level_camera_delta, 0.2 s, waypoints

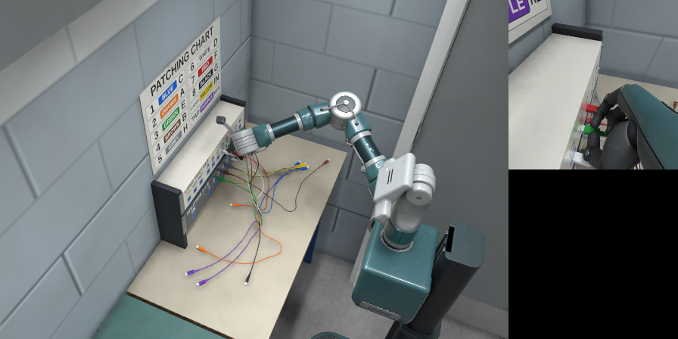R -40 1133 1196, -45 86 25, 49 0 87, 0, tips 16 37 106, 19 57 108, 7 45 62, -10 43 56, -22 42 51. Base. Camera 1345, 3 72 69, 100 -4 0

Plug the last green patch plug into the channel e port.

R496500501500502500500t506520487i504480485m500500500r500500500l501500501
